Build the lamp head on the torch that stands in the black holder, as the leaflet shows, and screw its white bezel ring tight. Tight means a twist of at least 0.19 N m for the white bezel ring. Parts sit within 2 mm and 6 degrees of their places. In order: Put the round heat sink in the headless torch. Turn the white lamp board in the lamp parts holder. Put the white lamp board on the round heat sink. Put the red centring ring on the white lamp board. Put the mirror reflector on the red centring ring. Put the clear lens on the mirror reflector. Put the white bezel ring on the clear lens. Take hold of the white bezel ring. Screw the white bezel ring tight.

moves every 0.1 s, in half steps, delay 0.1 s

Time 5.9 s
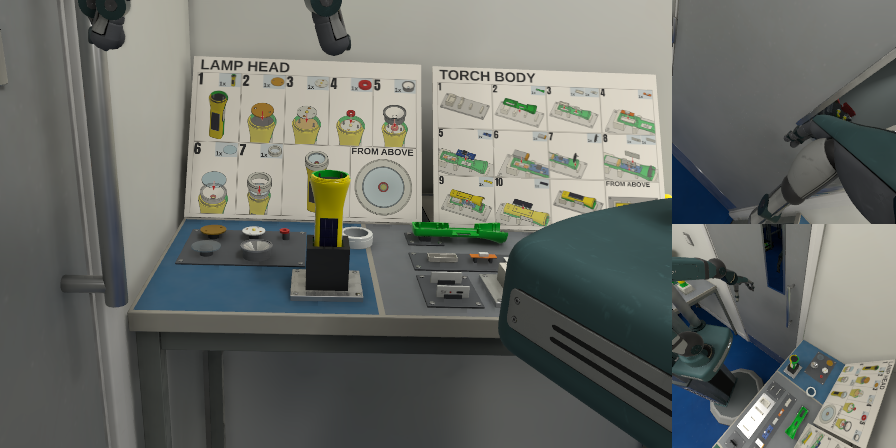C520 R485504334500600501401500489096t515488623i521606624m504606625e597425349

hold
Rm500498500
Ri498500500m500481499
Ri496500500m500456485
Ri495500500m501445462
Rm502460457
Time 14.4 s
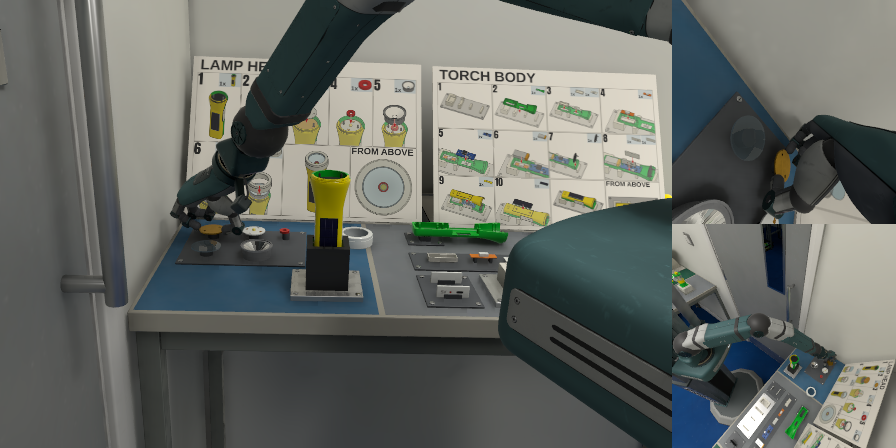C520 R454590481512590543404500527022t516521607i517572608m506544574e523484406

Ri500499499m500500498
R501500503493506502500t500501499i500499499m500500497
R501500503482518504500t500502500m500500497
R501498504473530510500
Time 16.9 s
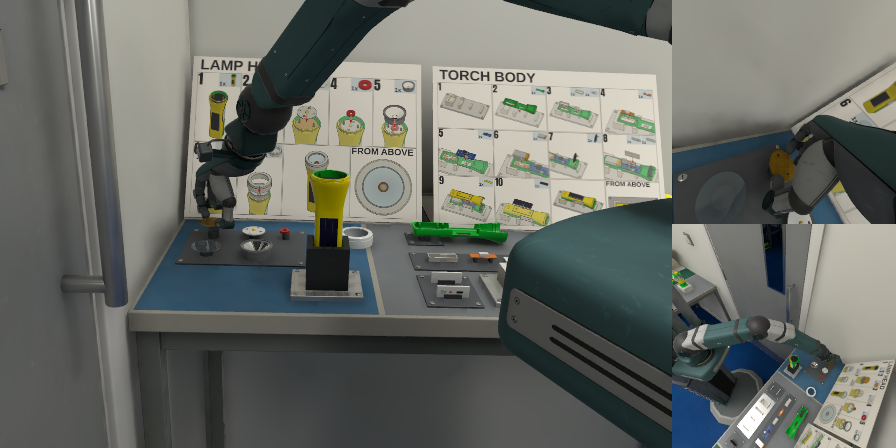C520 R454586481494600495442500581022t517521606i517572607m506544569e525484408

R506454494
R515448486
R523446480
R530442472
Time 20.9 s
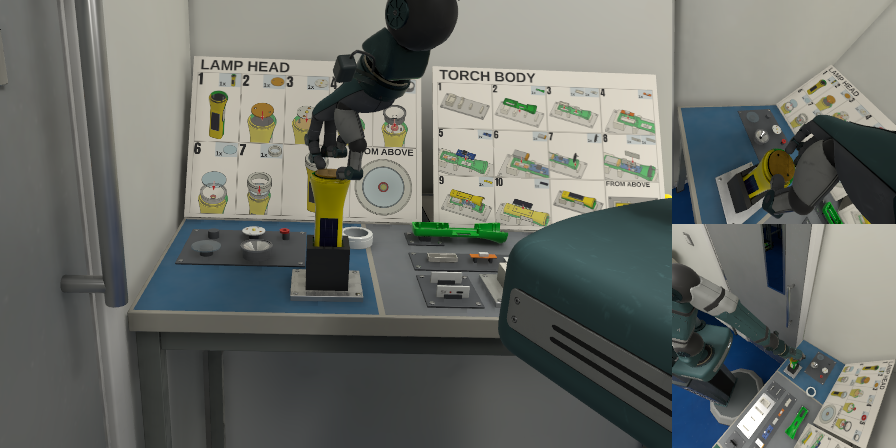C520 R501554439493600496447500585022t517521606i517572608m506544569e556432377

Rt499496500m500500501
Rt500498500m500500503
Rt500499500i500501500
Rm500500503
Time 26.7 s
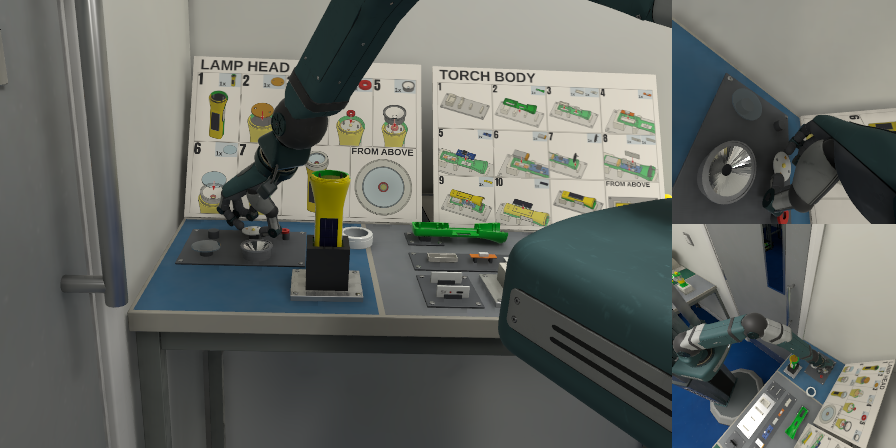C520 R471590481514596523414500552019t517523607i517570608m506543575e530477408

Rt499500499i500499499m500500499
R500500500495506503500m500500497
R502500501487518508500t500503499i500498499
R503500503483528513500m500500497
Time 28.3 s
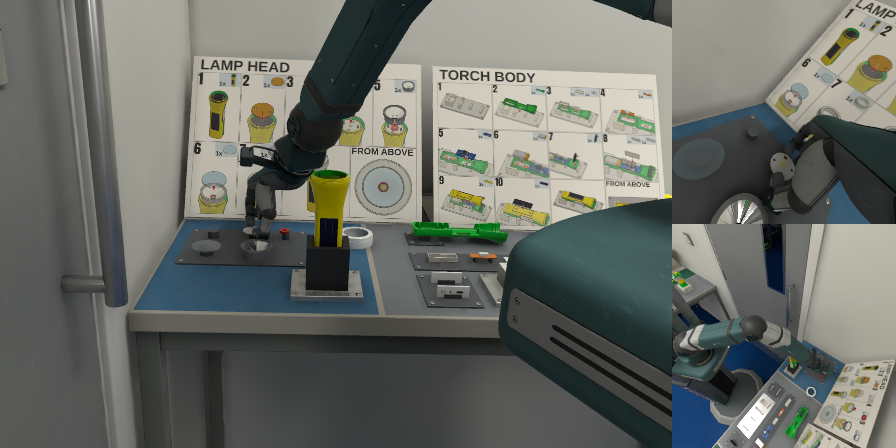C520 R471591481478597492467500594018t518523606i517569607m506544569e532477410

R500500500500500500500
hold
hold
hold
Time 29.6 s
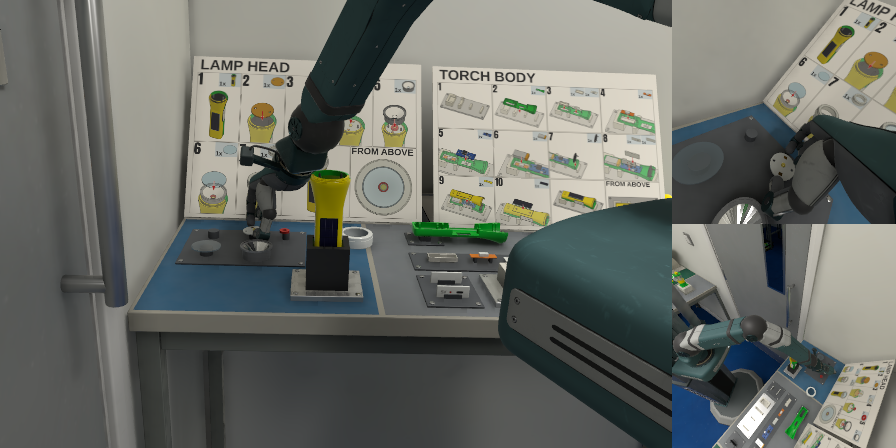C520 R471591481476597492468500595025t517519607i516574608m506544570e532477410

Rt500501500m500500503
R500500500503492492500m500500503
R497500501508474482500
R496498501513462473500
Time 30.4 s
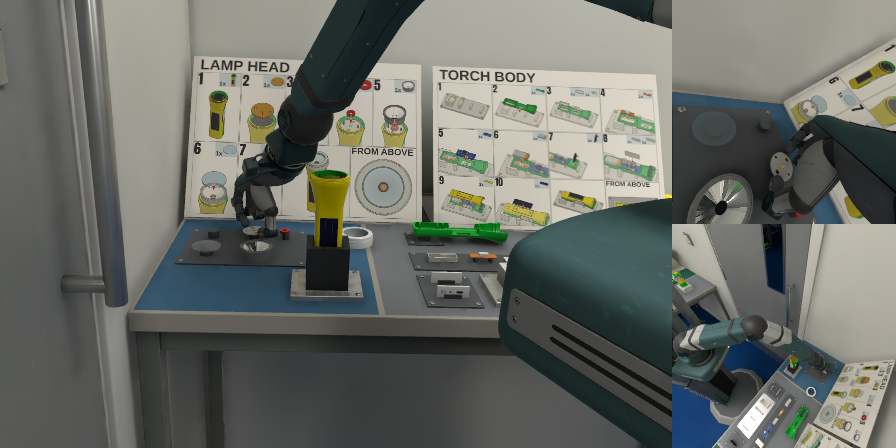C520 R471590481501600501437500577024t517520607i516574608m506543574e531478410

R497500497524454479500
R497500497520466484500
R499500497510482491500
hold
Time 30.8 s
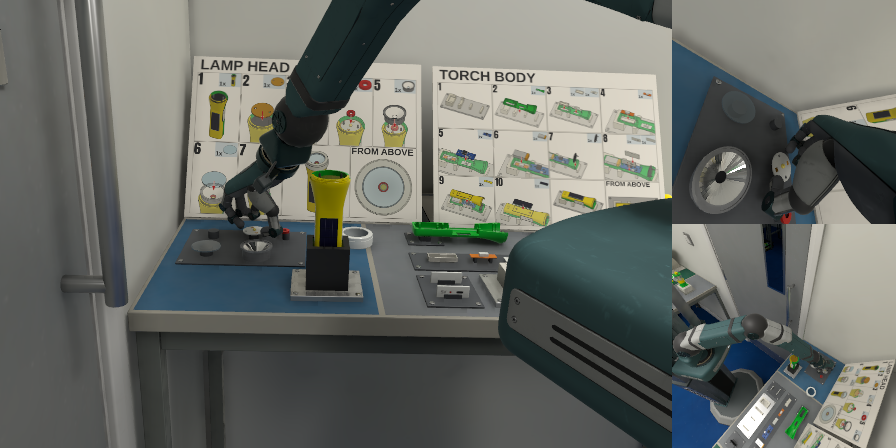C520 R471591481512598518418500557024t517520607i516574608m506543574e530478409

R502500501500500500500
R502500501
hold
Rt500504500i500495500
hold
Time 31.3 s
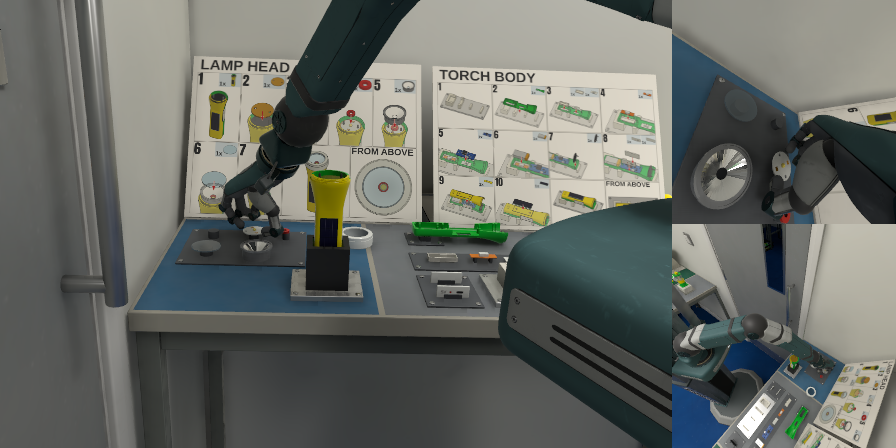C520 R471590481513597518418500557024t517520607i516574608m506543574e530477409

Ri501495500
Rt501503500i501495500
Rt500499499i500499499
Rt500500499i500499499m500500498
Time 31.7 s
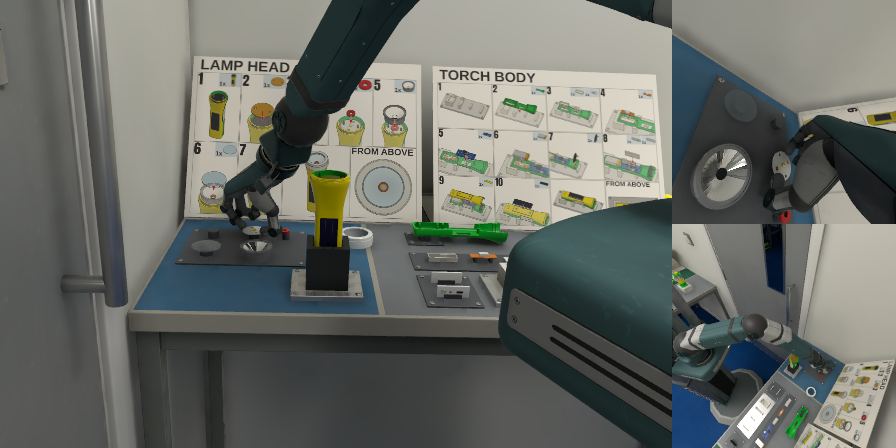C520 R471590481513597518418500557019t517523607i517569608m506543574e530477409

R500500500494508504500t500502499i500498499m500500497
R501500503488522511500m500500497
R501500503482530515500m500500497
R501500503482534517500
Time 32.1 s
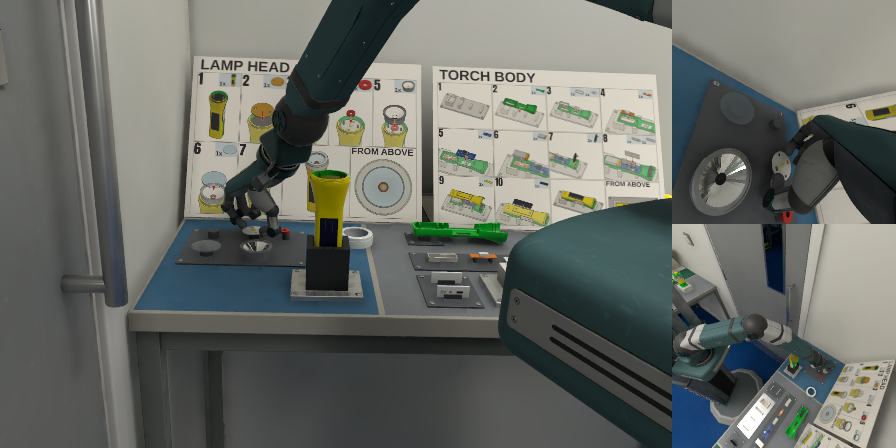C520 R471590481511598514422500562019t517523607i517569608m506544571e530478409

R501500503484534518500
R503500503483536520500
R504500501487528515500
R502500501493514508500
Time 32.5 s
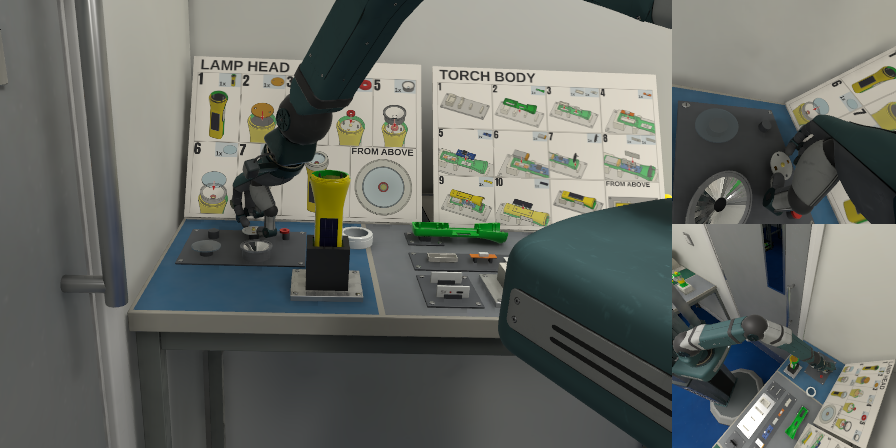C520 R471590481499600500440500580018t517523607i517569608m506544569e531478410

hold
hold
hold
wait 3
R500492500
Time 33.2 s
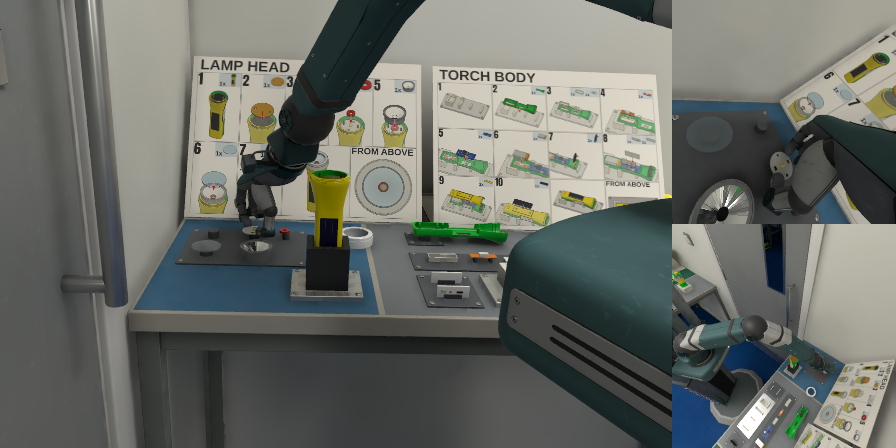C520 R471590481496600497445500583018t517523607i517569608m506544569e531478410

R500484500
R500472500
R501466498
R503456497
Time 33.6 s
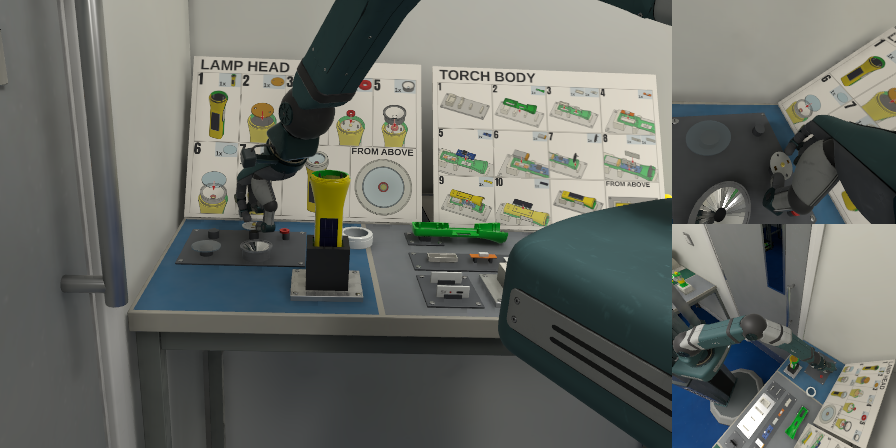C520 R471587481496600497445500583018t517523607i517569608m506544569e532476409

R506450494
R511442487
R513438481
R517432474
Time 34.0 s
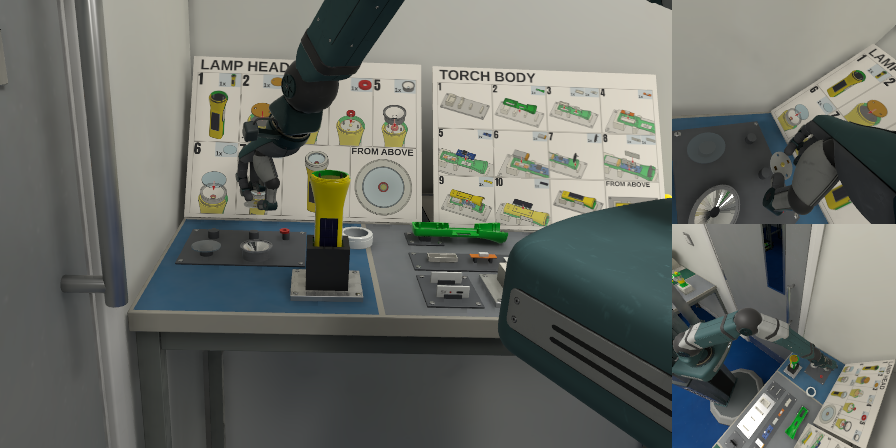C520 R472577480496600497445500583018t517523607i517569608m506544569e534468406

R523426470
R527418463
R529414459
R533414452
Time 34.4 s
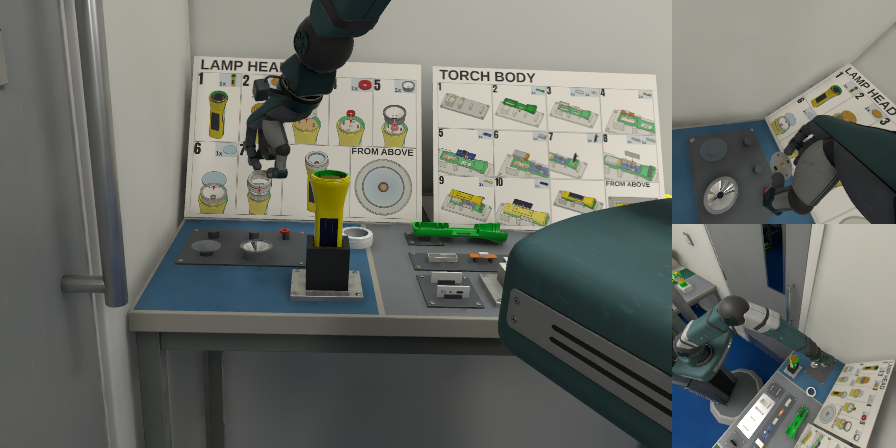C520 R477562473495600497445500583018t517523607i517569608m506544569e540454399

R539420446
R548444432499498497500
R557472418
R558498416
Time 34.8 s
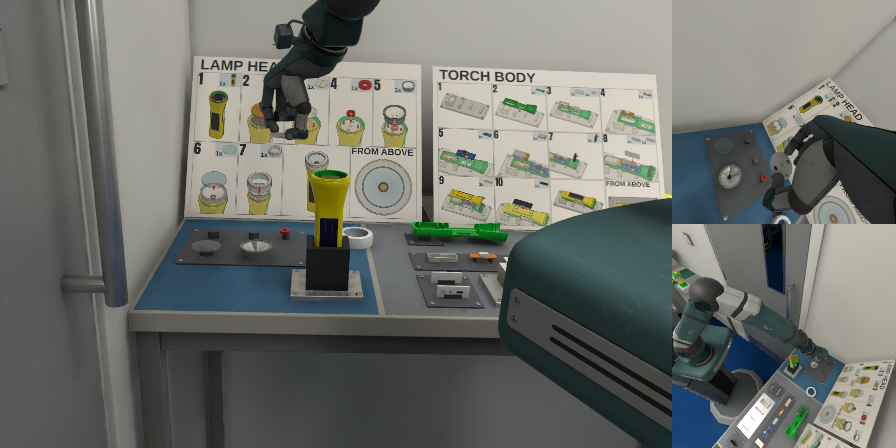C520 R485547462495600497444500583018t517523607i517569608m506544569e549440387

R554512421500498500500
R546518433
R537516445
R529512457
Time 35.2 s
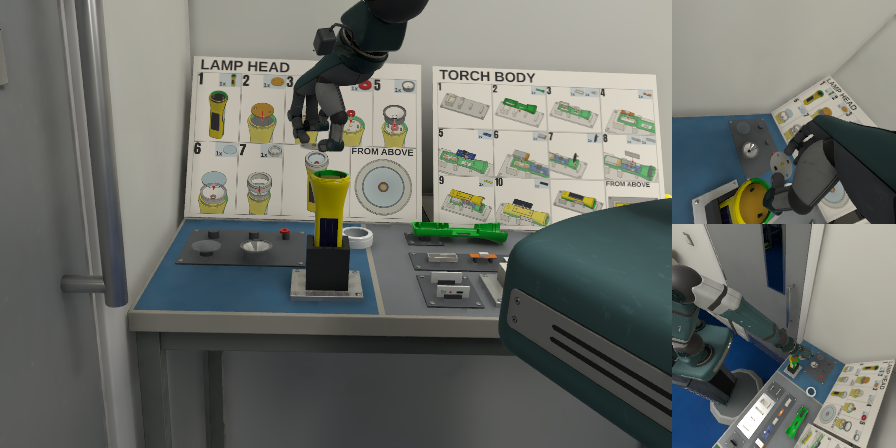C520 R496548446495600498443499582018t517523607i517569608m506544569e556432377

R521506469
R512504483
hold
hold
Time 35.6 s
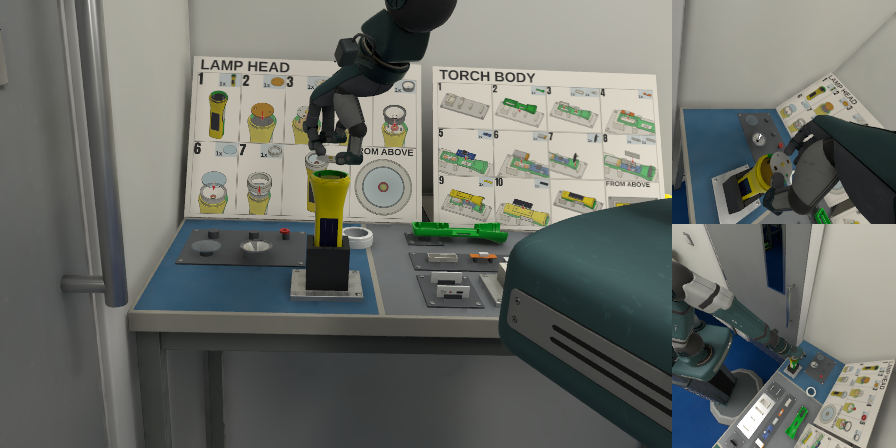C520 R501549439495600498443499582018t517523607i517569608m506544569e558430374

hold
hold
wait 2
R500510500
R500520500
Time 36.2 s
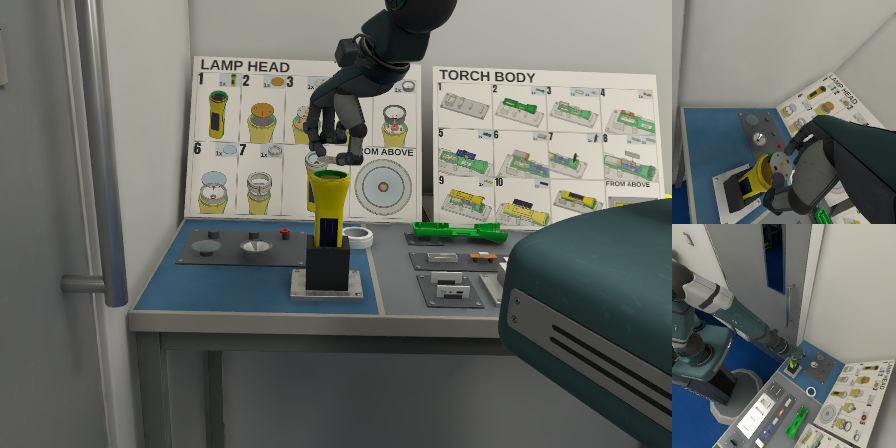C520 R501549439496600497443500582018t517523607i517569608m506544569e558430374

R500520500
R500514500
R502510501
R500506500
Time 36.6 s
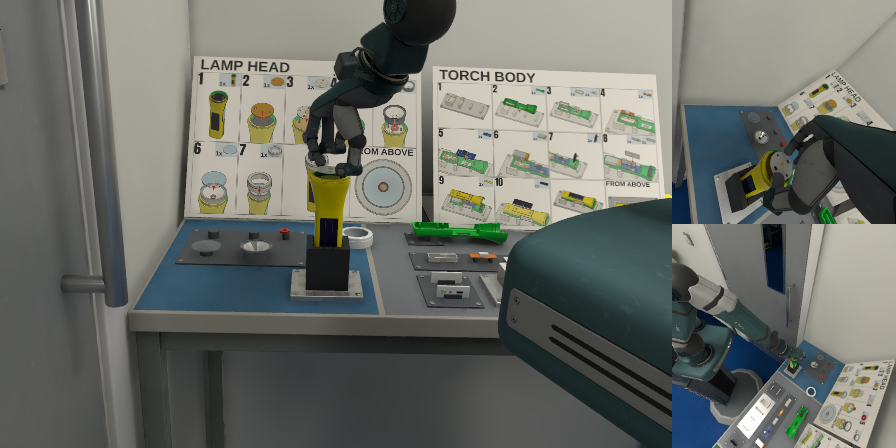C520 R501553439496600497443500582018t517523607i517569608m506544569e557432376

R500504500
hold
hold
hold
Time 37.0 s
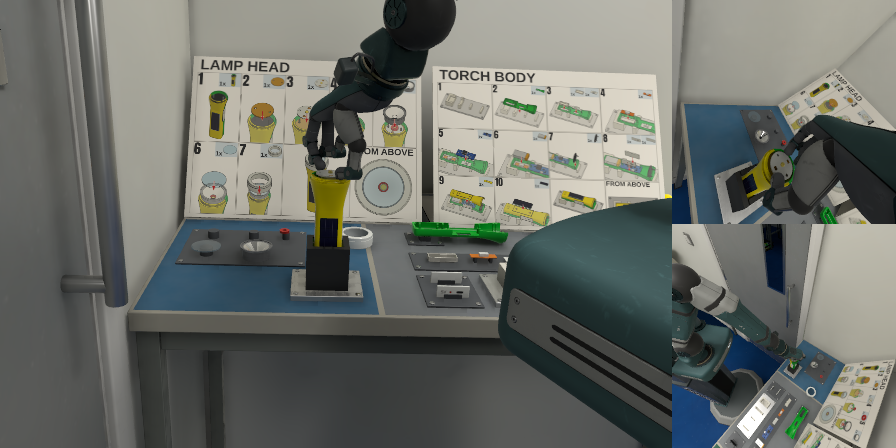C520 R501554439495600497443500582018t517523607i517569608m506544569e556432377

Rt499500500i500498500
Rt500501500i500499500
Rt500498500i500502500
Rt500495500i500505500
Rt500496500
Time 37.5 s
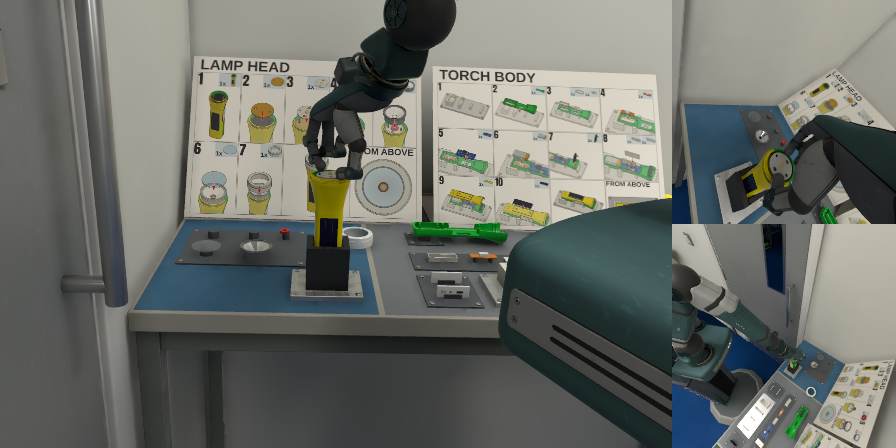C520 R501554439495600497443500582020t517522607i517570608m506544569e556432377

hold
Ri499502500
hold
R500498500
R500494500
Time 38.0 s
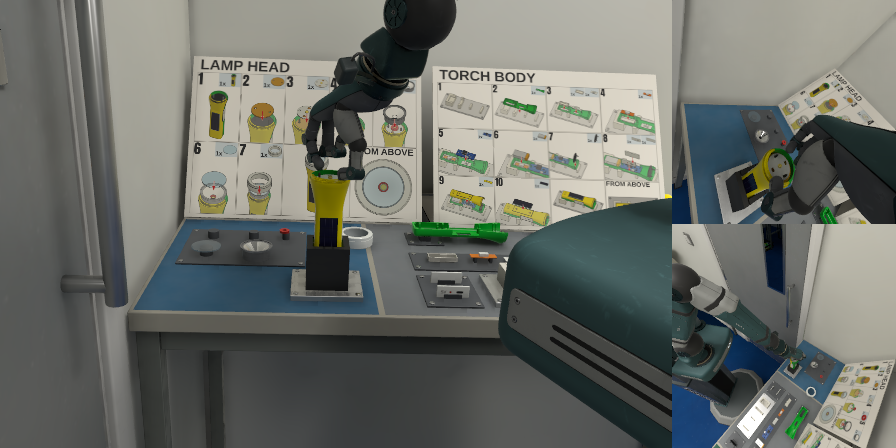C520 R501554439495600497443500582025t517519607i516574608m506544569e556432377

R500488500i500501500m500500501
R500482500m500500503
R500482500i500500499m500500504
Rt499501500i500499500
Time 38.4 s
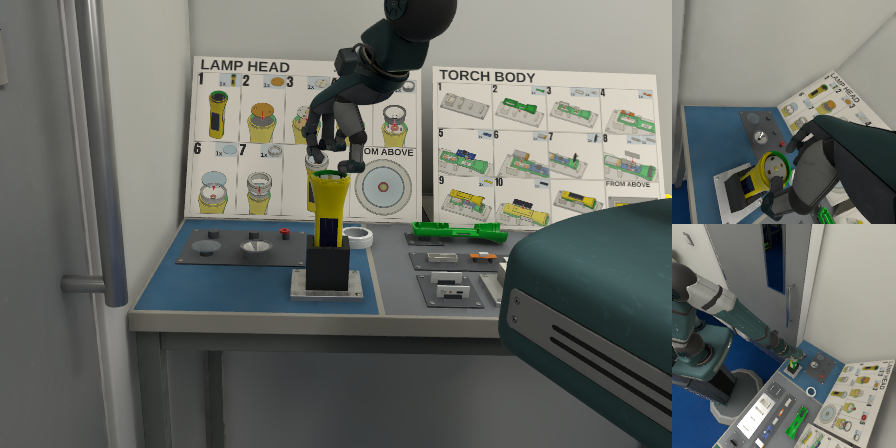C520 R501551439495600497443500582026t517519607i516575608m506543571e557431375

Rm500500502
hold
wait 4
R494494519t501504500i501495500
R485490539501502498500
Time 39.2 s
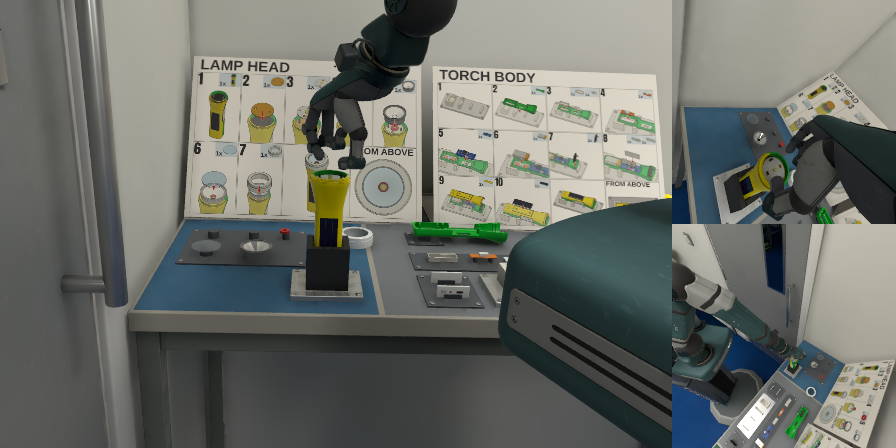C520 R501550439496600497443500582024t516519607i516574608m506543574e558431375

R476486559500504500500i501495500
R469484572500504500500i500496500
R465480585500506500500t500503500i500497500
R462484595500506500500
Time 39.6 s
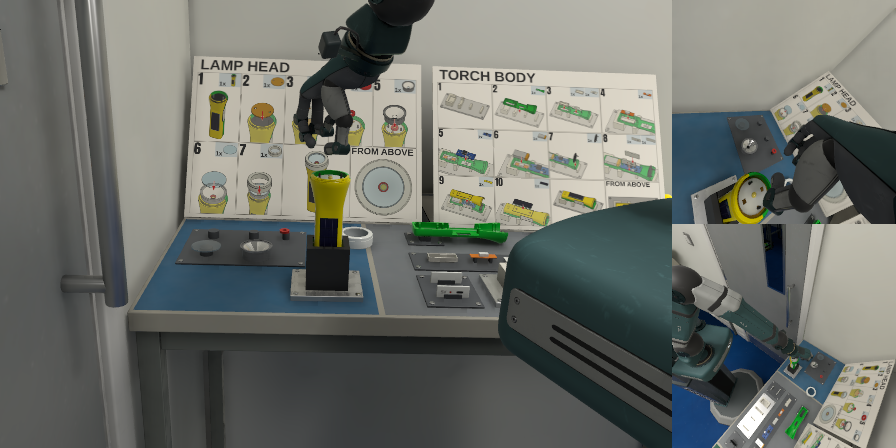C520 R496548450496600497445500583017t517523607i517568608m506543574e555434379

R464508595500506500500t500504500
R466536590502504501500t500500499i500498499
R471564575502504501500t501502500i500499500
R478584560t500501499i500498499
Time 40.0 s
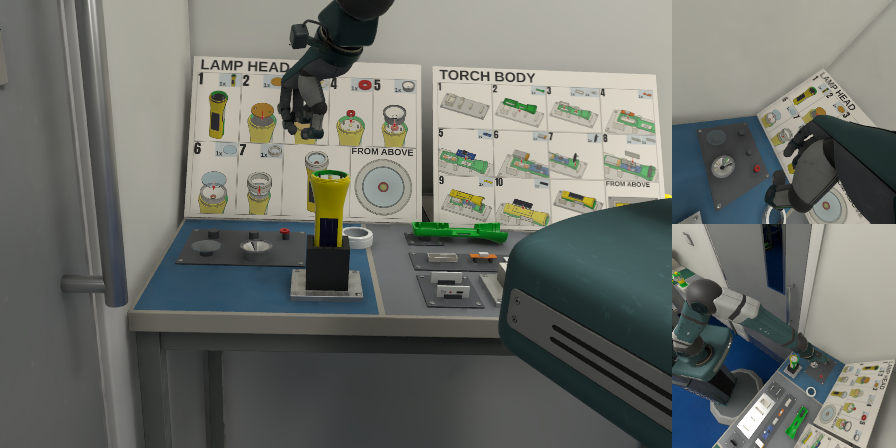C520 R488549469496600497448501585013t517527607i517566608m506543574e549442391

R482592547t500501500i500501500
R485592537502502501500i500501500
R490584524
R496574513
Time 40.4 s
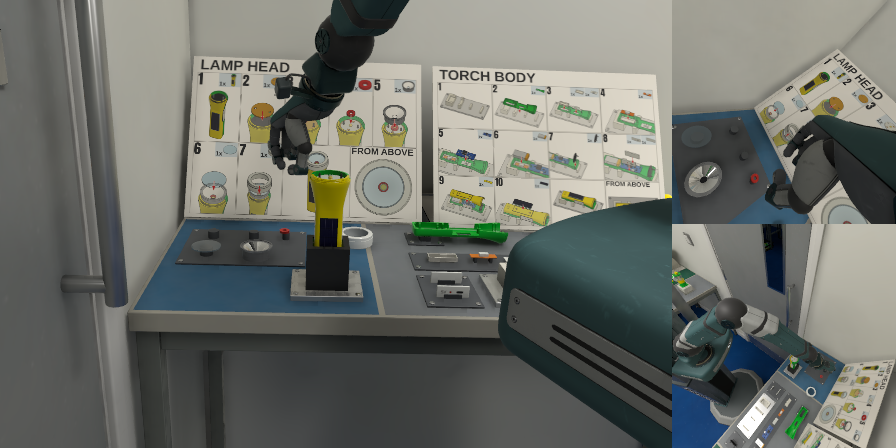C520 R484567480496600497449501586012t517528606i517566607m506543574e542457403

R500556506
R502542501
R500522500
hold
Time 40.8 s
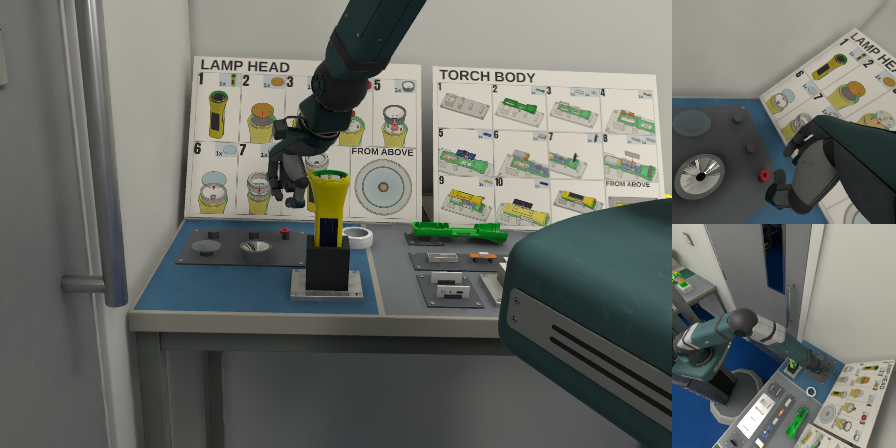C520 R483579482496600497450501586012t517528606i517566607m506543574e539465408

R500500500
hold
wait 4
R500512500
R500526500
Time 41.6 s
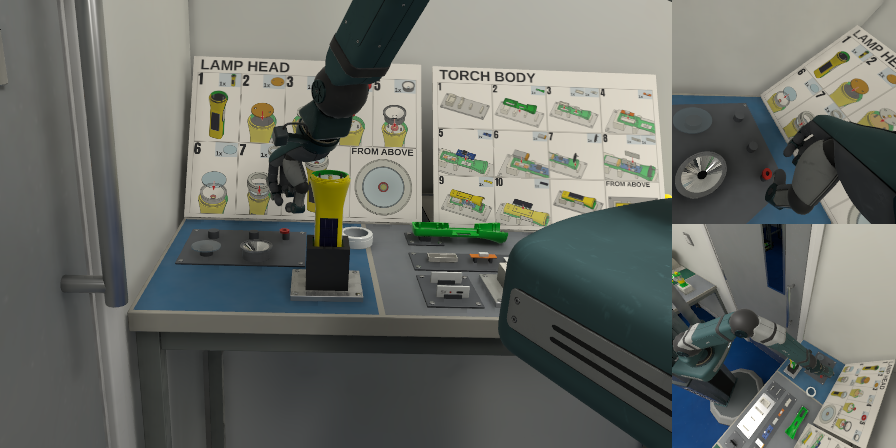C520 R483580482496600497450500586012t517528606i517566607m506543574e538466408

R500534500
R500532500
R500526500
R503522499
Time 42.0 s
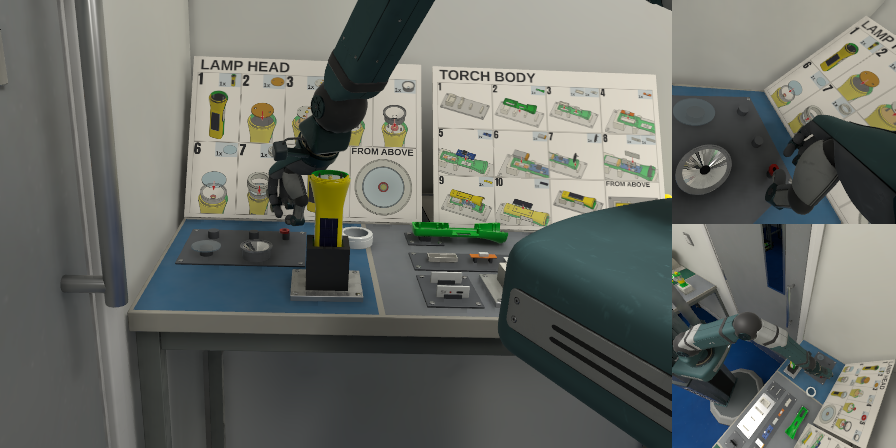C520 R483586482496600497450500586012t517528606i517566607m506543574e537470410

R502516501
R500512500
hold
hold
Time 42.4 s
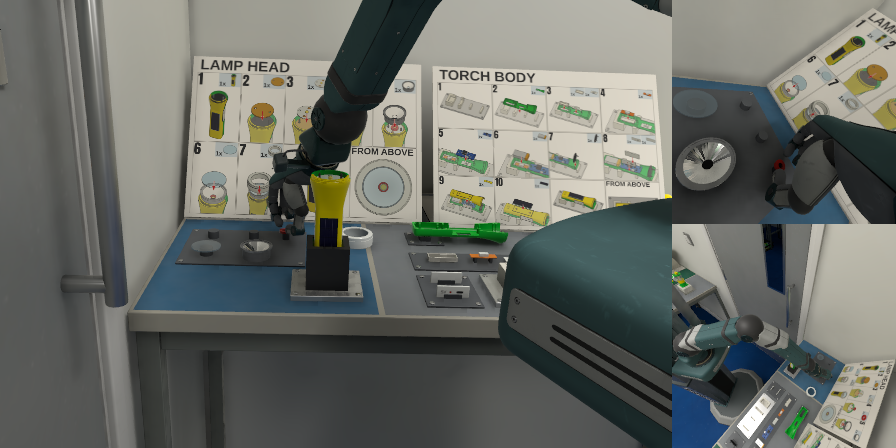C520 R484590482496600497450500586012t517528606i517566607m506543574e536472411

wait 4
Rt501505500i501495500
hold
Ri500495500
Rt500502500i500495500
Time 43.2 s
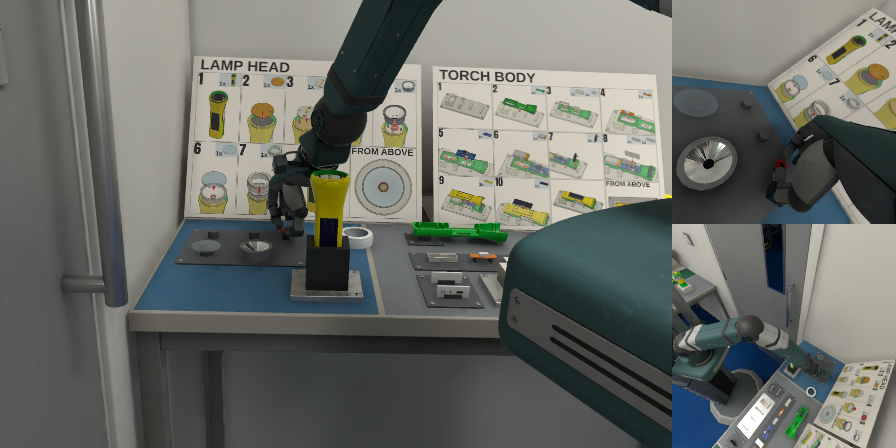C520 R483590482496600497450500586007t518531607i518563608m506543574e536473411

Ri500495500
Rt500502500i501495500
Rt500499500i500499500
Rt500501499i500499499m500500498
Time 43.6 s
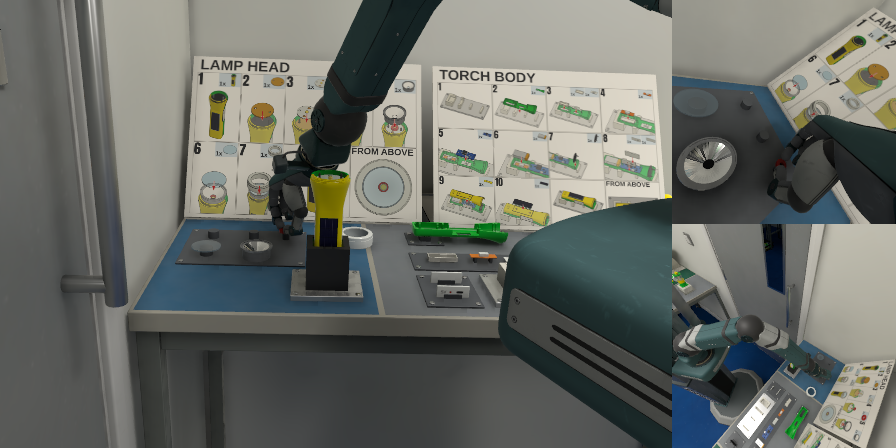C520 R483590482496600497450500586003t518532607i518558608m506543574e536472411

Rm500500497
Rt500503499i500498499m500500497
Rm500500497
Rm500500497
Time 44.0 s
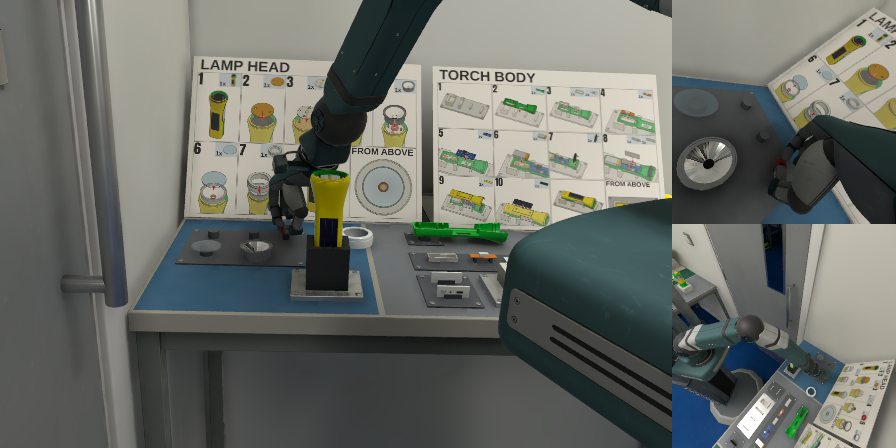C520 R483590481496600497450500586003t517533607i518558608m506543571e536472411

hold
R500496500
R500488500
R500478500
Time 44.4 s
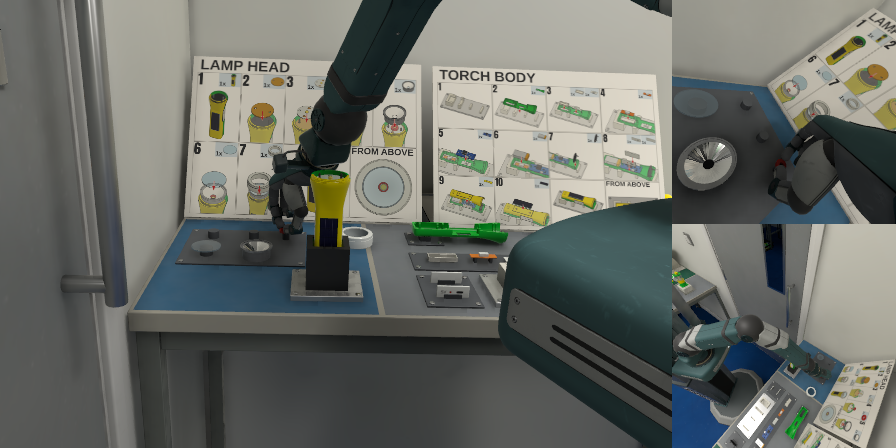C520 R483590481496600497450500586003t517533607i518558608m507543568e536472411

R500470500
R501462498
R503456497
R504448493
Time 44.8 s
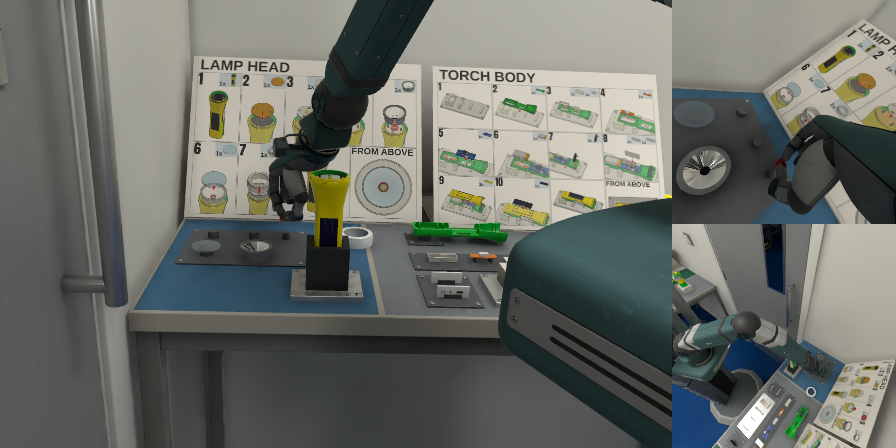C520 R484583481496600497450500586003t517533607i518558608m507543568e538468409

R506442487
R506436481
R508428477500500500500
R511422472
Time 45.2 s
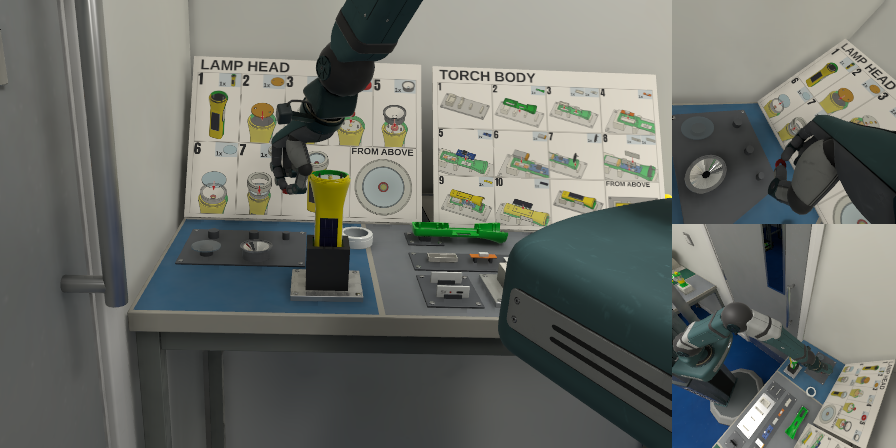C520 R485570478495600498449500586003t517533607i518558608m507543568e541459405

R513416468500498500500
R515412463
R518412451498498499500
R525430437498496499500
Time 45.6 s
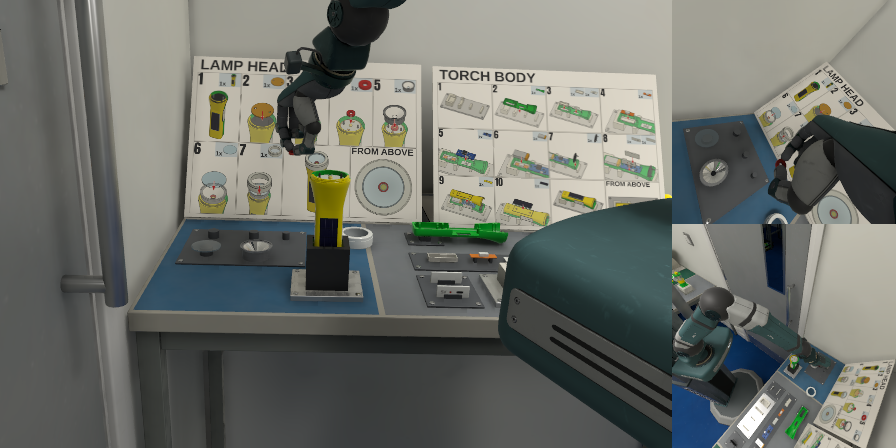C520 R488553471495600498449499586003t517533607i518558608m507543568e546447395

R534464419
R537494409498496499500
R536512411498494499500
R532518422
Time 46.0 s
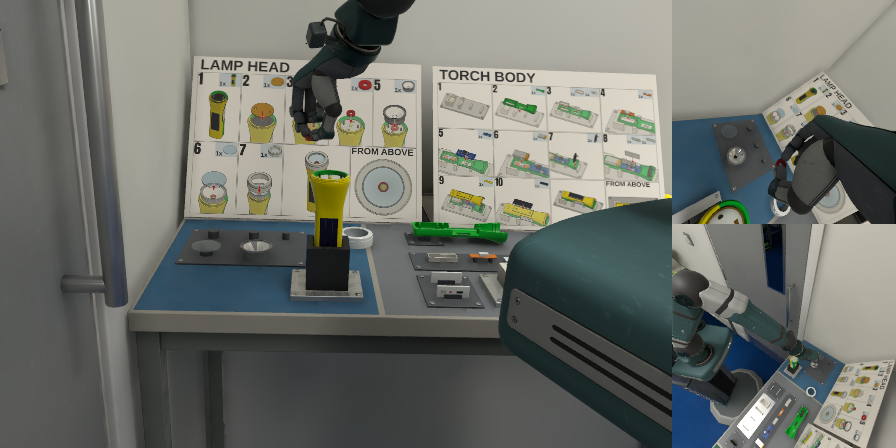C520 R495546454495600498446499584003t517533607i518558608m507543568e554436383

R526518435498496499500
R520514448498496499500
R516512459
R509506473
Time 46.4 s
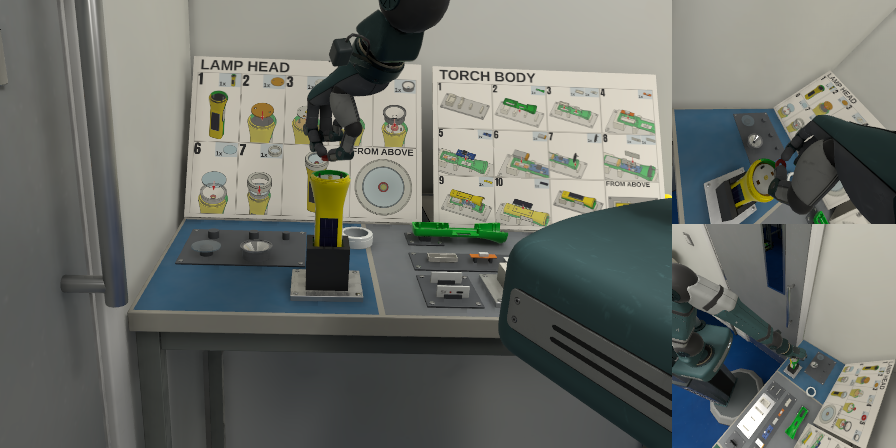C520 R500550442495600497444500583003t517533607i518558608m507543568e557432376

R504504489
hold
hold
hold
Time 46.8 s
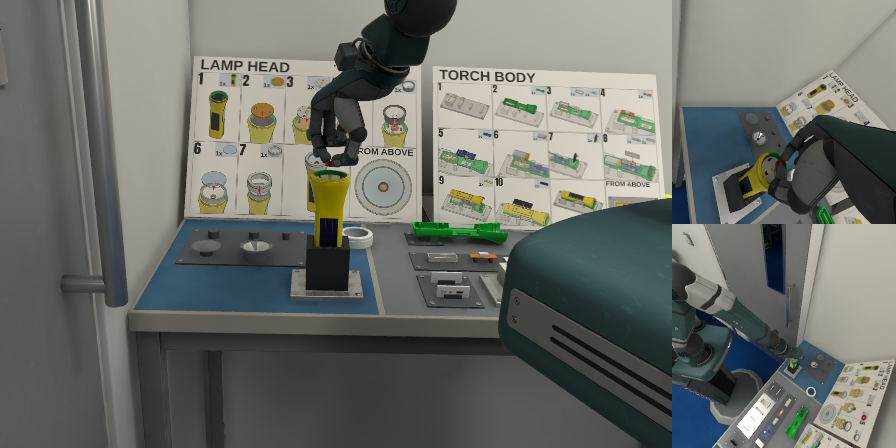C520 R501551439496600497444500583003t517533607i518558608m507543568e558431375

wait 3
R500506500
R500512500
R500516500
R500514500
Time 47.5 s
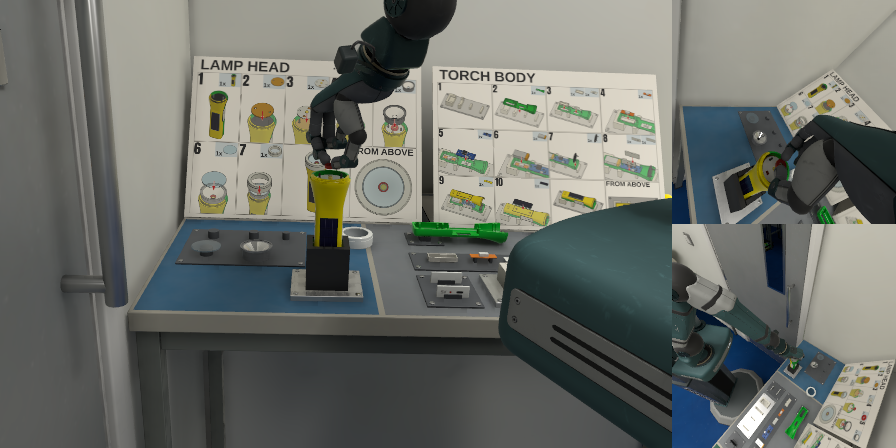C520 R501552439496600497444500583003t517533607i518558608m507543568e557431376

R500508500
R500506500
hold
hold
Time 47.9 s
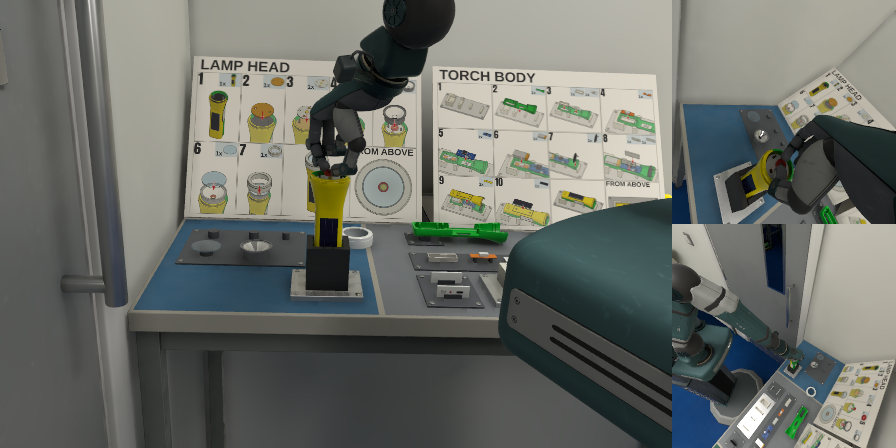C520 R501554439496600497444500583003t517533607i518558608m507543568e556432377

hold
Rt500501499i500499499
Rt500499500i500499500
Rt500497501i500502500
Rt500496501i500504500
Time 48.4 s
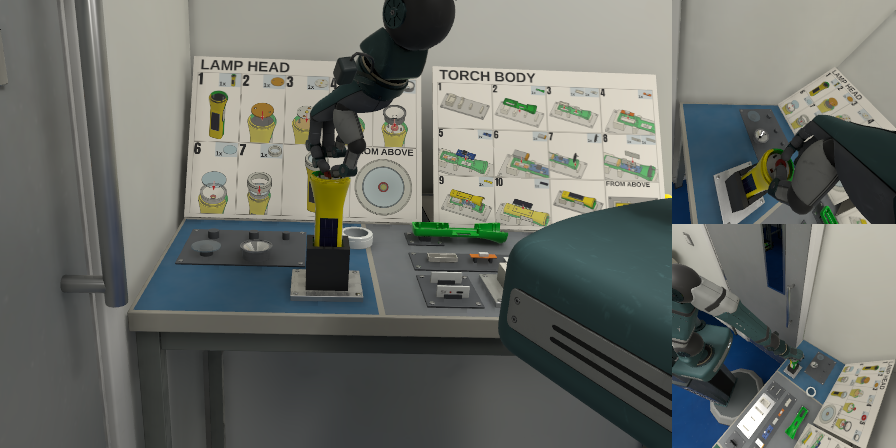C520 R501554439496600497444500583003t517533607i518558608m507543568e556432377

Rt500498500i499505500m500500502
Rt500500499m500500504
Rm500500504
hold
